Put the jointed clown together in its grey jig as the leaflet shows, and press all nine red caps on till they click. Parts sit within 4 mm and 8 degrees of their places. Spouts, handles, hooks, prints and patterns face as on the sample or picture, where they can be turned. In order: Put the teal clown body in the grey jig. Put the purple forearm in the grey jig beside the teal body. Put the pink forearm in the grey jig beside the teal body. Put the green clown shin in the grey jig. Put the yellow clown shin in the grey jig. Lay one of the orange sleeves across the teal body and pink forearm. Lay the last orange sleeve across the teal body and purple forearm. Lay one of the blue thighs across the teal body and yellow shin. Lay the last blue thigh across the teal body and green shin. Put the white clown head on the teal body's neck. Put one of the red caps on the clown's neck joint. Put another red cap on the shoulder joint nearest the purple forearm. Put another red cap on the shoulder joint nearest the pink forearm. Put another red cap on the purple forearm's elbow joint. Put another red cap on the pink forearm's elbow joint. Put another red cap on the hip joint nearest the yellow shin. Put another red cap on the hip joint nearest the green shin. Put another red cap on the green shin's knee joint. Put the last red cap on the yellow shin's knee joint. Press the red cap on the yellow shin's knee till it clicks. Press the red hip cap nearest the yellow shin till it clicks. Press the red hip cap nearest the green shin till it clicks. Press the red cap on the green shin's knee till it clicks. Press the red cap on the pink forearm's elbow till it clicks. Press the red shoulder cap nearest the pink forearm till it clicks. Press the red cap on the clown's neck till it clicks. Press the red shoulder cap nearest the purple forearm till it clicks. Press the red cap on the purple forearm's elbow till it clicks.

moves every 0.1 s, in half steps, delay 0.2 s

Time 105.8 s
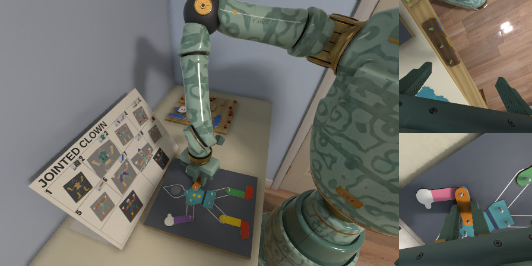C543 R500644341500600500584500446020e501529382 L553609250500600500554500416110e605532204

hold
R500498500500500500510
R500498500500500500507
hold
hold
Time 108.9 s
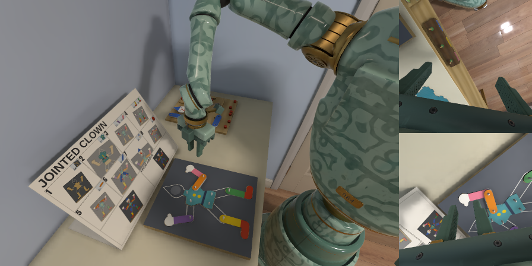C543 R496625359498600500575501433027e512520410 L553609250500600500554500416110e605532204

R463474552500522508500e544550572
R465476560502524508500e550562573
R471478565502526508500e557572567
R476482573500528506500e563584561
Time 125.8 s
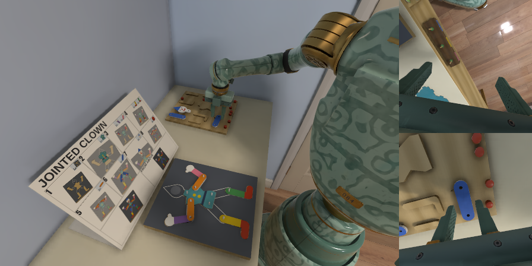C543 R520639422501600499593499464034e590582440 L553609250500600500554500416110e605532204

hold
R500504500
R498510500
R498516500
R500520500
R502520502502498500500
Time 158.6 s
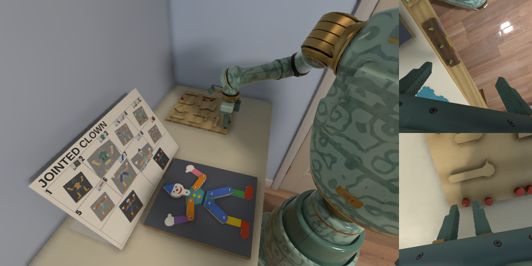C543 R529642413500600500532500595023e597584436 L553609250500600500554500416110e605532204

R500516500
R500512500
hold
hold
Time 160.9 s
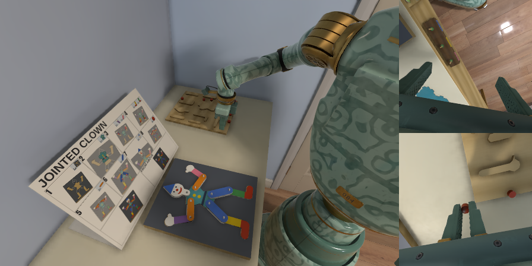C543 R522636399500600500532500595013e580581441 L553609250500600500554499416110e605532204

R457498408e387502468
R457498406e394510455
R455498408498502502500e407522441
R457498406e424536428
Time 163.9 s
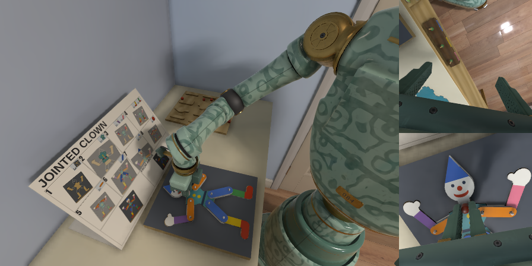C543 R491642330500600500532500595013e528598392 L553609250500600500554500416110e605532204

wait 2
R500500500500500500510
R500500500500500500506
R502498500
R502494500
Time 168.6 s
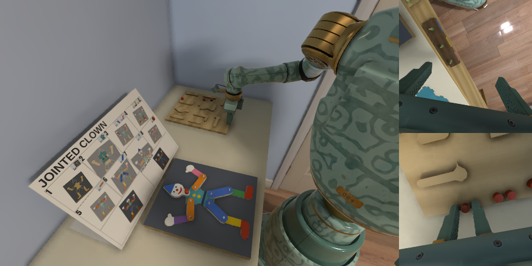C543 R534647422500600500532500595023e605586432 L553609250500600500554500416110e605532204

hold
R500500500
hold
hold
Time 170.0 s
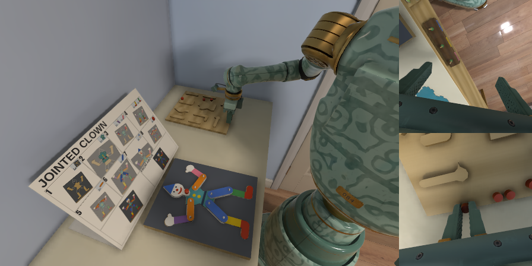C543 R534645422500600500532500595012e605585432 L553609250500600500554499416110e605532204

R491466474
R479474449
R472482428
R464490412e421506518
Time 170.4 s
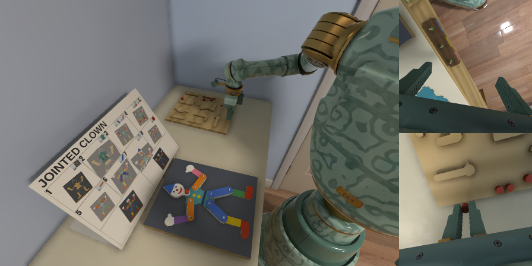C543 R532637418500600500532500595012e603582436 L553609250500600500554499416110e605532204

R461496404e405512511
R459498400e392510507
R459498400e382506498
R459498398e376504488
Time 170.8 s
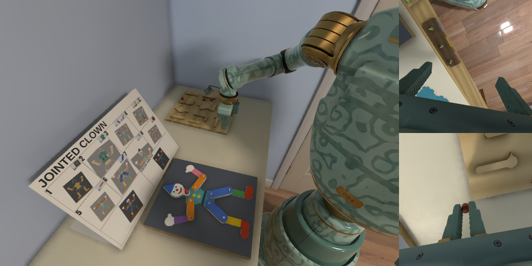C543 R525636399500600500532500595012e586582440 L553609250500600500554499416110e605532204

R461498400e379504474
R461498400e384508460
R459498400e395518445
R459498402498502500500e411532429
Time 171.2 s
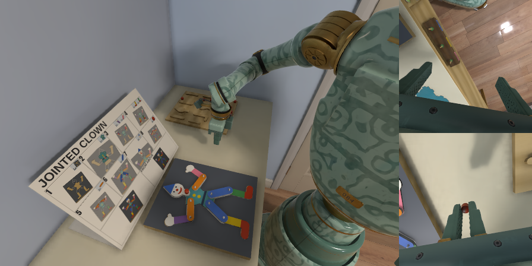C543 R516636378500600501532499595012e560583438 L553609250500600499554499416110e604532204

R459498400e426542416
R459500398e437544407
R459500396e443540401
R459498396e451534399
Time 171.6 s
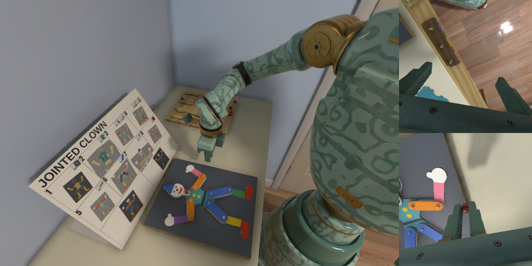C543 R507636357501600501532499595012e540588424 L553609250500600499554499416110e604532204

R461498396e459528396
R463500404
R468504414
R477508435
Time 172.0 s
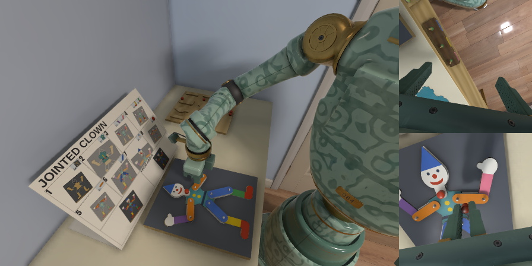C543 R499636335501600501532499595012e529595402 L553609250500600500554499416110e604532204

R486510457
R493512480
R498512492
R500510498
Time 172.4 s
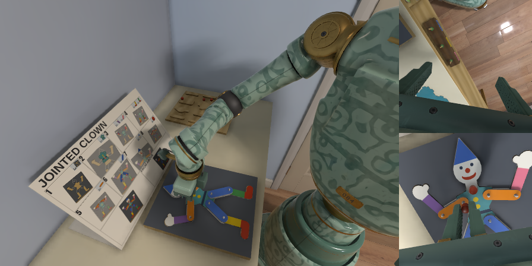C543 R494638324500600500532500595012e525597388 L553609250500600500554499416110e604532204

hold
R502502500
hold
hold
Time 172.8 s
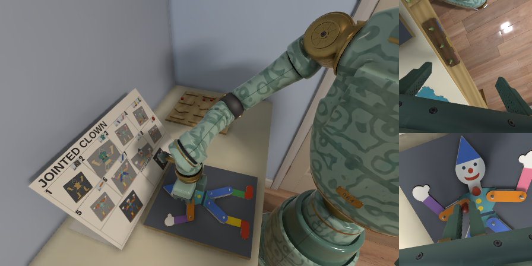C543 R494640323500600500532500595012e526598387 L553609250500600500554500416110e605532204

hold
R500500500
R498502500
R500504500
R500506500
R500508500
R500508500
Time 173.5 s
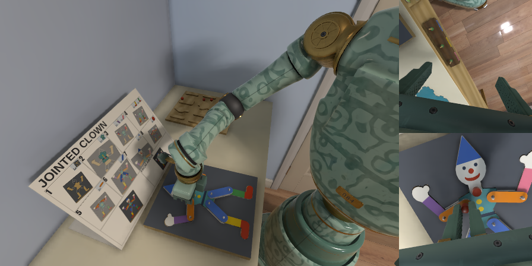C543 R494640323500600500532500595012e526599387 L553609250500600500554500416110e605532204

R502506500
R502504500
R500502500
hold
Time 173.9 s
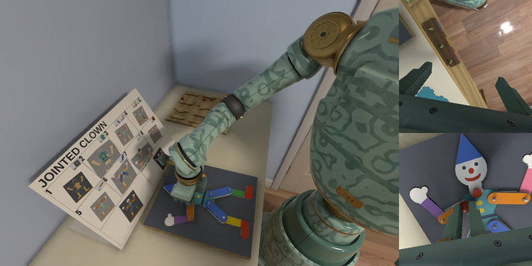C543 R494642323500600500532500595012e527599386 L553609250500600500554500416110e605532204

hold
R500500500500500500510
R500500500500500500506
hold
hold
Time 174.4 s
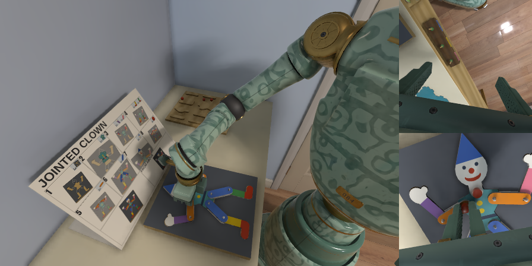C543 R494642323500600500532500595015e527599386 L553609250500600500554500416110e605532204

R502496502
R502492502e502502498
R500484500
R500474500
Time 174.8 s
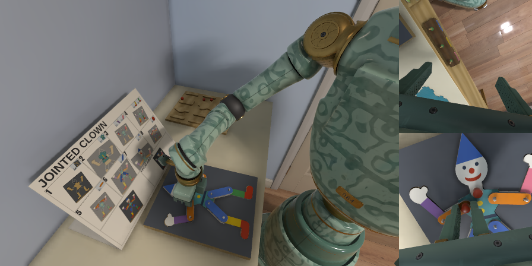C543 R494642323500600500532500595018e527599386 L553609250500600500554500416110e605532204

R504470508500502500500
R509470522500508500500
R518474543500514500504
R527480565500522500500
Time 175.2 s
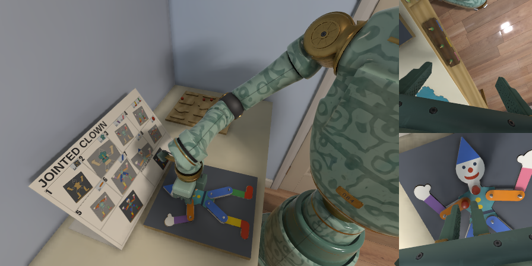C543 R494638324500600500533500595018e526598387 L553609250500600500554500416110e605532204

R534488586500528500500e521480591
R539494600500532500500e535476604
R543498608500536498500e545466610
R543500610500538498500e551454611
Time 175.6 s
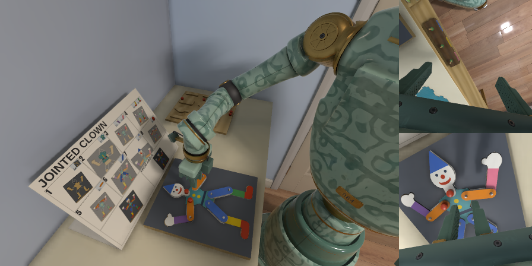C543 R499633337499600500546501589022e527594402 L553609250500600500554500416110e605532204

R543502610502536498500e557444605
R543500608502536498500e563438597
R543498604500536500500e576440588
R541500602500534500500e593460571
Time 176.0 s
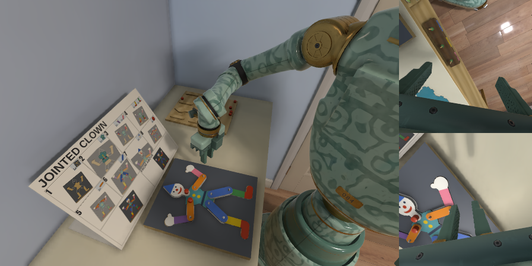C543 R508633360500600499568500573022e538585425 L553609250500600500554500416110e605532204

R541502604500534500500e614484550
R541502608502536500500e630498535
R540500610502536500500e633500521
R542500614502536500500e634500507
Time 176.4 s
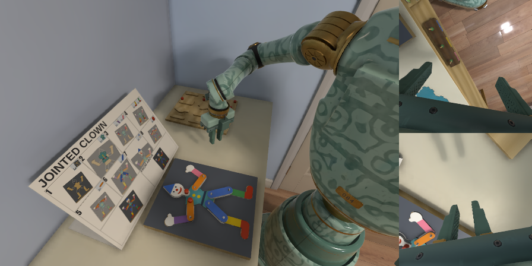C543 R516633381500600499585501553022e559577441 L553609250500600500554500416110e605532204

R542502614502538498500e624500496
R542500612502538498500e613506482
R542502612502536500500e600516467
R542508610504536500500e586514466
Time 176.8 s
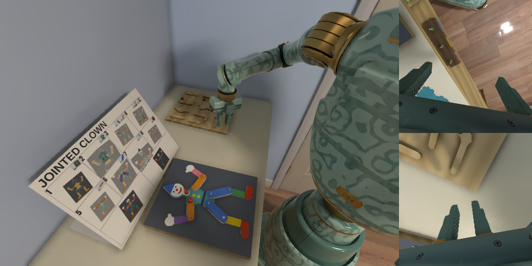C543 R525633404500600499596501529022e586577443 L553609250500600500554500416110e605532204

R539516600502532500500e564508471
R532522584502526500500e545510474
R525526561502520500500e527514477
R514528537502512500500e513516483
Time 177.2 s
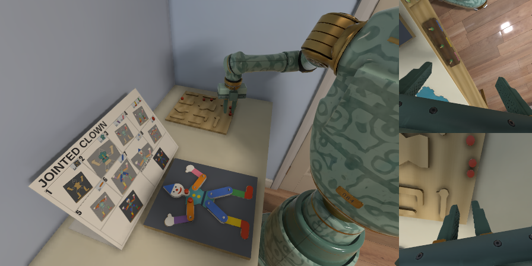C543 R533634426500600499600500504022e605580436 L553609250500600500554500416110e605532204

R507524516502506500500e505516486
R504518506
R502512502
hold
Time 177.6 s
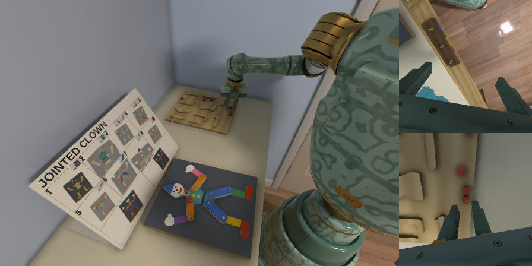C543 R536640435500600500600500494022e609583433 L553609250500600500554500416110e605532204

hold
hold
R500506500
R500512500
R500516500
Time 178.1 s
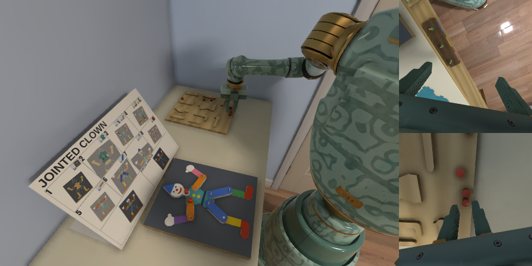C543 R537642435500600500600500494022e609584432 L553609250500600500554500416110e605532204

R502518500
R502516500
R500510500
R500506500
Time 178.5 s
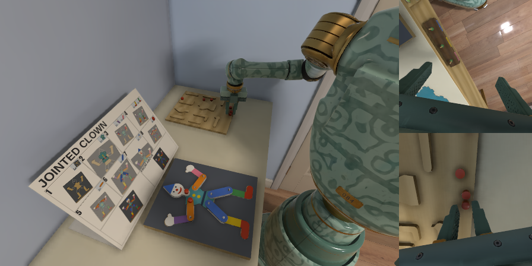C543 R537645435500600500600500494022e609586430 L553609250500600500554500416110e605532204

hold
R500500500
R500500500500500500477
hold
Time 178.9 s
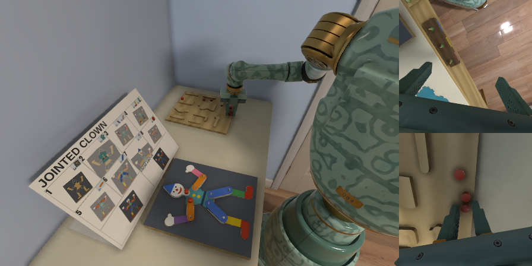C543 R537647435500600500600500494022e608587430 L553609250500600500554500416110e605532204

hold
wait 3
R500492500
R500484500
R500476500
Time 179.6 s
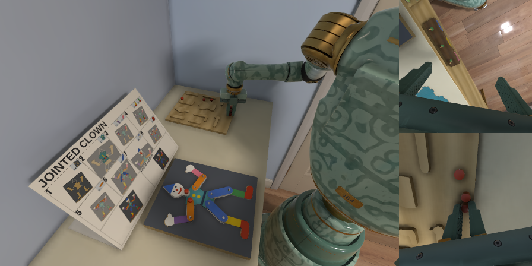C543 R537647435500600500600500494012e608587430 L553609250500600500554500416110e605532204

R500468496e499484512
R497466486e495484514
R489466471e489482517
R479472449e475486521
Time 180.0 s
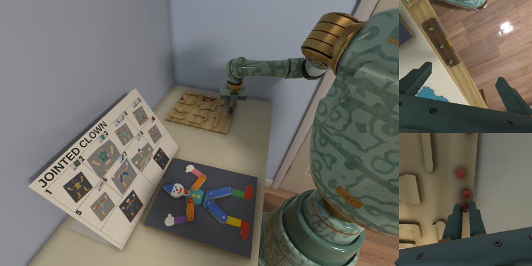C543 R537642435500600500600500494012e609584432 L553609250500600500554499416110e605532204

R472482426e459492522
R466492410e443500521
R463496402e429504520
R461498398e417510516
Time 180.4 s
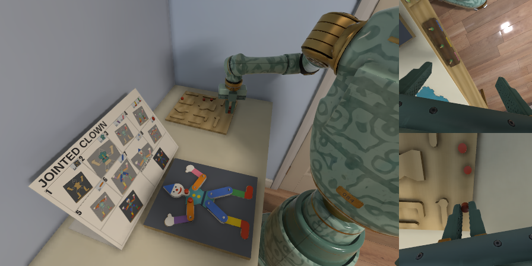C543 R532636425500600501600500494012e604581436 L553609250500600500554499416110e605532204

R459498398498500500500e405510511
R459500398e394508507
R459500398e384504500
R459498398e380504488
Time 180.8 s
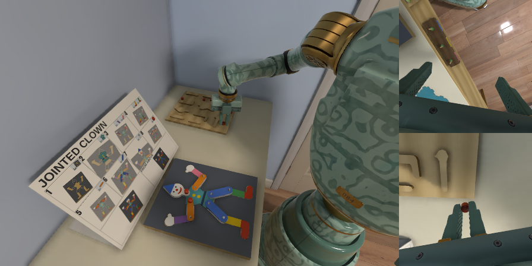C543 R524636403500600501600500494012e586583440 L553609250500600500554499416110e604532204

R459498398e379502476
R459498398e382504462
R459498400e395516447
R459498398e409530429
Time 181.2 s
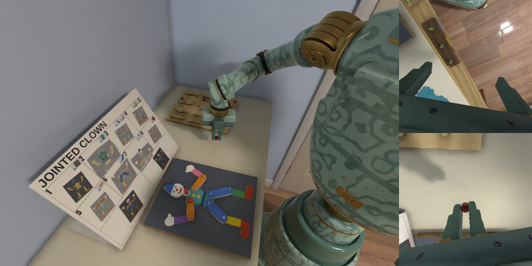C543 R516636381500600501600500494012e560583438 L553609250500600500554499416110e605532204

R459498396e422540416
R457498396498500500500e433542407
R459500398e445540403
R463500402e455534404
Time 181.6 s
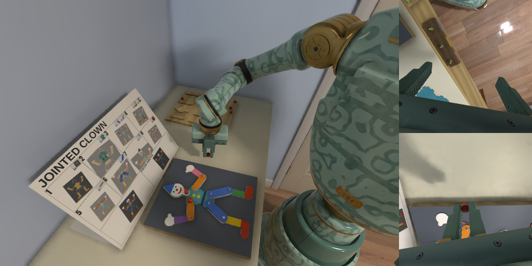C543 R507636360500600501600500494012e540588424 L553609250500600499554499416110e604532204

R466502412e466528412
R475506435
R484510457
R493512480
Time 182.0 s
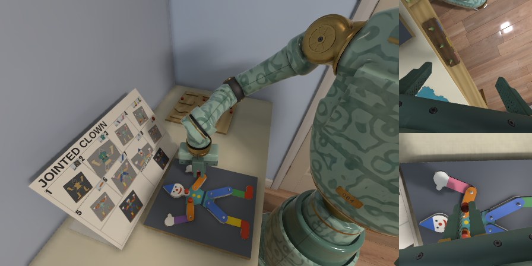C543 R499636340501600501600499494012e530595404 L553609250500600500554499416110e604532204

R498512492
R500508498
R500506500
hold
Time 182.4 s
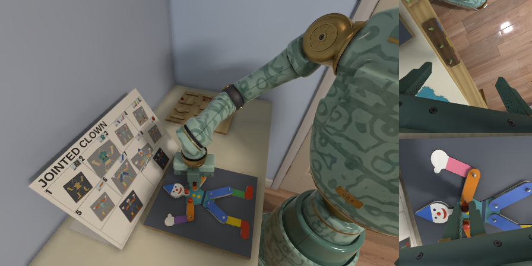C543 R497639334500600500600500494012e529597398 L553609250500600500554499416110e605532204

hold
hold
R500500500
R500502500
R500504500
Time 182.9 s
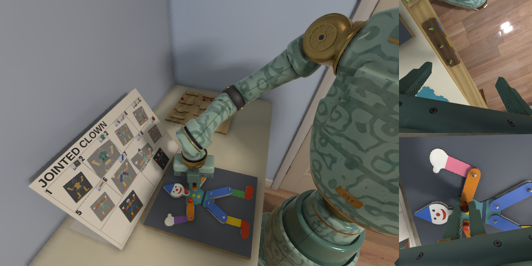C543 R497640334500600500600500494012e530598398 L553609250500600500554500416110e605532204

R500506500
R500508500
R502508500
R502508500
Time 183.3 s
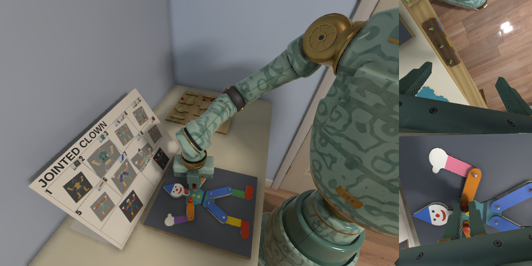C543 R497641334500600500600500494012e530598397 L553609250500600500554500416110e605532204

hold
R500502500
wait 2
R500500500500502500510
R500500500500500500506
